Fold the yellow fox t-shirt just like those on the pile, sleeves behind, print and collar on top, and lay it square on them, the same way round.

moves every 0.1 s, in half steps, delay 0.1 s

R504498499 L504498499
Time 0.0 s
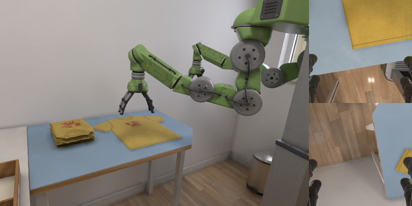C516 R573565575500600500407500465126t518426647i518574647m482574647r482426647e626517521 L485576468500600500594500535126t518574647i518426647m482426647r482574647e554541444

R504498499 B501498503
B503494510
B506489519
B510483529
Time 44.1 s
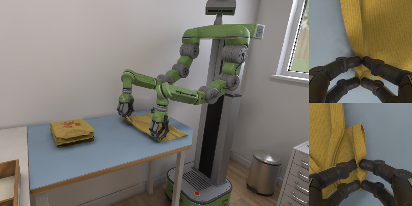C516 R462611545494600496416493446000t518490644i518506642m482507643r482493643e524560596 L514619490494600497584507555000t518509643i518494642m482493643r482507643e585565529

R523468514497500505500 L508488506495500506500
R524472516497500503500 L510488505495500506500
R526474517497500503500 L510490505497500505500
R529476518497500505500 L510490505497500505500
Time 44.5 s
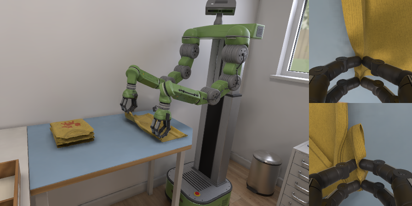C516 R466604548490599493416488446000t518490644i518506642m482507643r482493643e529563600 L516616491490599494583512554000t518509643i518494643m482493643r482507643e589567531

R529480518499500504500 L511492507497500505500
R531482520499500504500 L511494509497500505500
R531484520497500505500 L511494507495500506500
R532488522497500505500 L511494507
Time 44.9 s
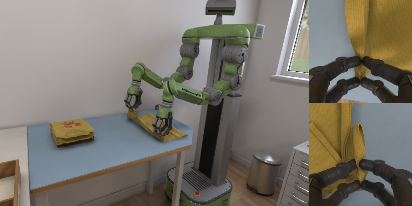C516 R472600552487599491417484446000t518490644i518506642m482507643r482493643e535566604 L518615492486599492583516554000t518509643i518494643m482493643r482507643e593568533

R534490521497500503500 L513496509497500503500
R531494520497500503500 L511496507497500505500
R521496513 L507498504
L502498501499500502500
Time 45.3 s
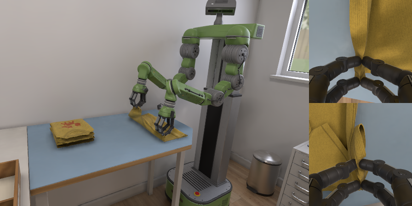C516 R478598556483598488418479447000t518490644i518506642m482508643r482493643e542570609 L520614493483598489582520553000t518508643i518494643m482493643r482507643e597570536

hold
L501500502
hold
hold
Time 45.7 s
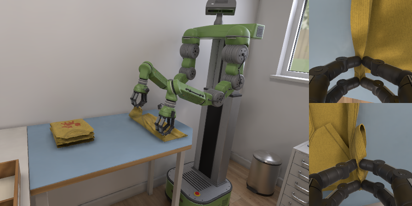C516 R479598556483598489418480447000t518490644i518506642m482508643r482493643e542570609 L520614493482598489582521553000t518508643i518494643m482493643r482507643e597570536

hold
hold
hold
hold
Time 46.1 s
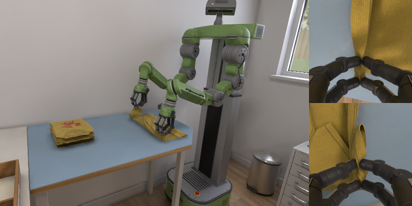C516 R479598556483598489418480447000t518490644i518506642m482508643r482493643e542570609 L520614493482598489582521553000t518508643i518494643m482493643r482507643e597570536

hold
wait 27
R516498512499500502500 L507498502499500502500
R530498522497500505500 L514498504497500503500
R537502526495500506500 L517498507495500506500
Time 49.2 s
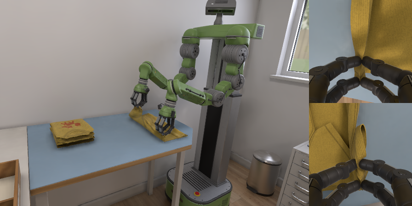C516 R480598557482598488418479447000t518490644i518506642m482508643r482493643e543570610 L520614493482598489582522553000t518508643i518494643m482493643r482507643e598571536

R536506522495500506500 L515500508495500506500
R534510521497500505500e536512529 L513502509497500505500
R531514520499500504500 L511504507497500505500
R531516520497500505500 L511506507497500505500
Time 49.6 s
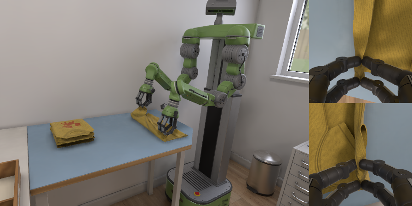C516 R488599562478596485419474448000t518490644i518506642m482508643r482493643e552574617 L523614495478596486581526553000t518508643i518494643m482493643r482507643e603572539

R529518520497502505500 L511506507497500505500
R529520518497500505500 L512504507495500506500
R528522517497500505500 L511504507495500506500
R526524515497500505500 L509506508497500505500
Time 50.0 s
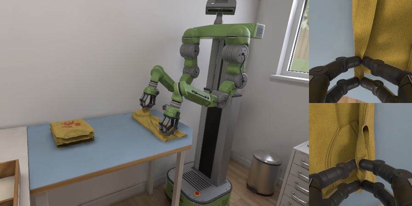C516 R494603566474595484420470449000t518490644i518506642m482508643r482493643e560578624 L525615496474595483580531552000t518508643i518494643m482493643r482507643e607574542

R521528514497500505500 L508508506497500505500
R518530511495500504500 L507510504495500506500
R516530510495500506500 L507510504495500506500
R514532510495500506500 L506508505497500505500
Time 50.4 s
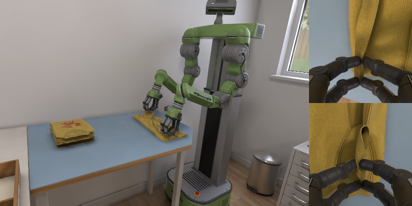C516 R498609569471594481421466450000t518490644i518506642m482508643r482493643e566581630 L527617497471594481579535551000t518508643i518494643m482492643r482507643e611576544

R512532507495500506500 L506508505497500505500
R510534505497500505500 L505510503495500506500
R506532505497500505500 L502510501497500505500
R503518503 L502504501499500504500
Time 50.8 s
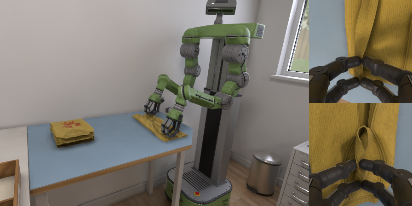C516 R500616570468592479422461450000t518490644i518506642m482508643r482493643e572583635 L527619498467592479577539550000t518508643i518494643m482492643r482507643e615577546

hold
Rm500462472
hold
hold
R500498500t500524486i500469479m500466477r500533478 L500498500499500498500t500477486i500532478m500534477r500468478
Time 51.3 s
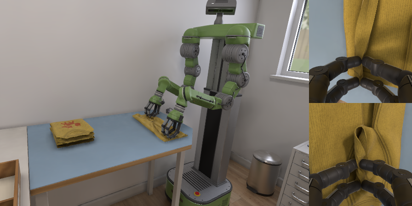C516 R501618570466592478423460451000t518490644i518506642m482508643r482493643e573583637 L528620498466591478577541550000t518508643i518494643m482492643r482507643e616577546

R498498499503500495500t500512495i500484493m500482492r500517492 L500498500503500495500t500489495i500517492m500518491r500483492
R498498499505500490500t500494502i500508503m500506502r500493502 L500498500505500490500t500508502i500492502m500494502r500507502
R495496497509500487500t500492503i500512504m500510503r500489504 L500496500509500487500t500510503i500488503m500490503r500511503
R498496499512500484500t500488503i500518504m500515503r500484504 L500496500510500484500t500513503i500483503m500485503r500515503
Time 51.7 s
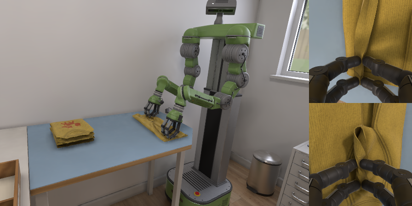C516 R500618570471594481421465450004t518488645i518508644m482509644r482491644e571583635 L528620497471594481579535551004t518512644i518492644m482491644r482509644e614577545

R500498500511500482500t500488501i500516502m500515502r500485502 L502496501511500482500t500512502i500485503m500485502r500515503
R507498504511500482500t500493500i500509501m500509501r500491500 L506496505513500481500i500491501m500491501r500509501
R512496507512500484500i500504500m500504500 L511498507511500482500t500503500m500496500
R517498509509500487500r500499500 L516498510509500487500
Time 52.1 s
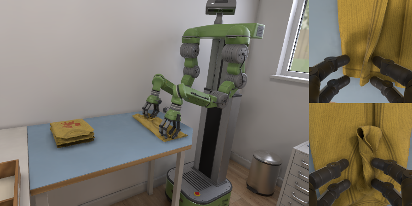C516 R501618570483598489417480447034t518475647i518525647m482525647r482475647e565581628 L528619498483598489582520553034t518525647i518475647m482475647r482525647e606574541

R521498513505500490500 L521496513507500489500
R524498516506500492500 L526496517506500492500
R527496519505500494500 L526496517503500495500
R526490517 L526492517
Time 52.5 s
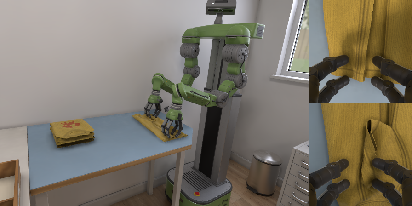C516 R505618573490599494416488446034t518475647i518525647m482525647r482475647e564580628 L533619501490599494583512554034t518525647i518475647m482475647r482525647e605572540

R521482513501500498500 L521480514
R515472508 L518468511
R510462505 L513458509
R506454505500500500500 L508450506501500498500
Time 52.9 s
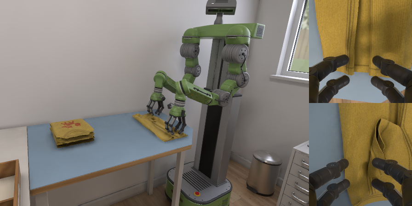C516 R509613576491599494416490446034t518475647i518525647m482525647r482475647e566579630 L537614504490599494583511554034t518525647i518475647m482475647r482525647e609571542

R502450501 L503444503
R501462502 L502458501
R500482500 L502482501
hold
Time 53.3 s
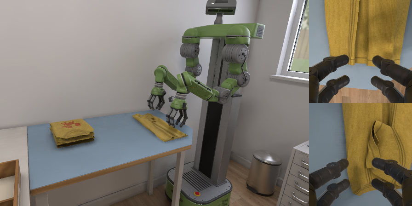C516 R510604576491599494416490446034t518475647i518525647m482525647r482475647e565574629 L538605504491599494584510554034t518525647i518475647m482475647r482525647e608567542

hold
Rt500501500i500499500m500499500r500501500 L501498502t500501500
R491500492t500506500i500494500m500493500r500506500 L501496502500506500500t500503500i500498500m500497500r500503500
R482502481501500498500t500512500i500488500m500488500r500512500 L501494502500514500500
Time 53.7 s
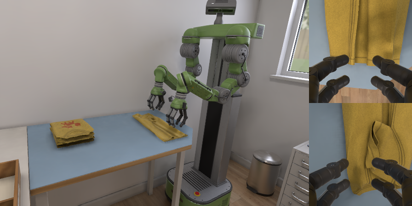C516 R509604576492599494416490446033t518476647i518525647m482525647r482475647e565574629 L538604504491599495584510554035t518526647i518475647m482475647r482525647e608567542

R473508475t500508497i500487496m500487496r500513496 L502496499500518500500i500498500r500502500
R470512471501500498500t500501500i500499500m500498500r500502500 L502496499499520498500
R472514469501500498500t500502501i500498501m500498501r500502501 L500494500499524498500
R474516468503500495500t500510497i500487495m500487495r500513495 L501492502499526498500
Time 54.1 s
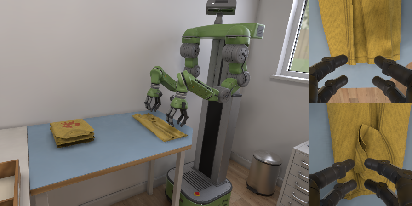C516 R503607570494600496416493446016t518484646i518515645m482514646r482485646e559574623 L538603504492600496591510541039t518528647i518472647m482472647r482528647e608566542

R476522468503500495500t500501500i500499500m500499500r500501500 L502494501499526498500
R476526470503500495500t500504499i500494498m500493498r500506498 L502494501499528498500
R480530475503500495500t500496502i500506503m500506503r500495503 L502492501499530498500
R486532481503500495500 L502492501499530498500
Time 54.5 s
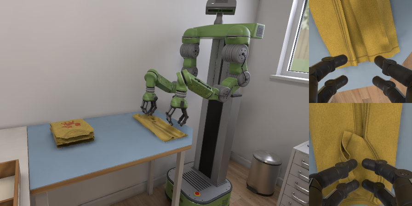C516 R498612563499600499416498446004t518489645i518509644m482508645r482491645e551574615 L538602504492600497597508521040t518528647i518472647m482472647r482528647e607564541

R495532491i500504502r500496502 L500492500499530498500
R502528499 L500490500499532498500
R510516505 L502490501499534498500
R516506510 L502490501499534498500
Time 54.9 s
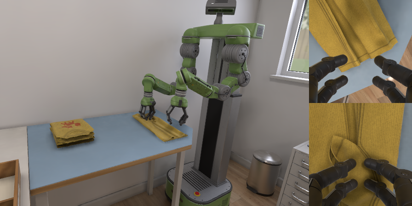C516 R497619561500600500416501446011t518487646i518513647m482513647r482487647e549575613 L538601504493600498600507497040t518528647i518472647m482472647r482528647e607562541

R519502515 L501492502499534498500
R522498516 L501492502499534496500
R524498516 L501492502499534496500
R524500518 L502492501499534498500
